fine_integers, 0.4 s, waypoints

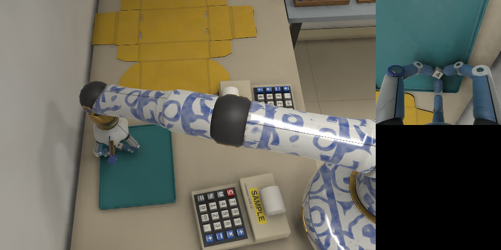R 668 -222 8, 0 0 -100, 92 -40 0, 25, tips 0 -21 133, 18 10 132, -17 10 133. Base. Camera 454 247 974, 2 -48 -88, -100 4 -4
66780,-22161,805,26218,17229,-32,2469,0,-2060,13283,1781,1012,13242,-1728,996,13265,0,0,0

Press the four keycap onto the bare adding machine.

66790,-22154,810,26214,17233,-31,1638,0,-1576,13291,1381,812,13242,-1334,795,13265,-6,16,0
